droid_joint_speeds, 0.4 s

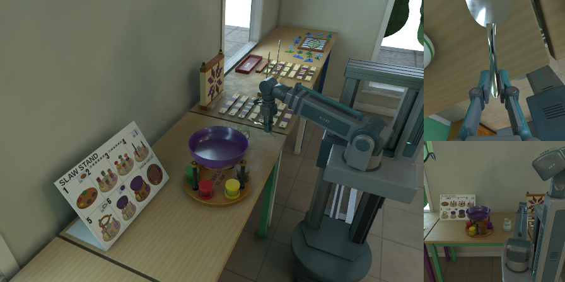R joints 103 99 15 15 2 -107 18, -41 -445 75, 7 12 -99, -87 50 0, 12. Torso joints 530. Base. Camera 1331 -120 971, -74 -35 -58, -43 91 0

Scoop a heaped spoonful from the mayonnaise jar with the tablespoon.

[-0.05, 0.13, 0.013, 0.013, 0.09, -0.07, 0.81, 1.00, 0.000, 0.000, 0.000, 0.000]
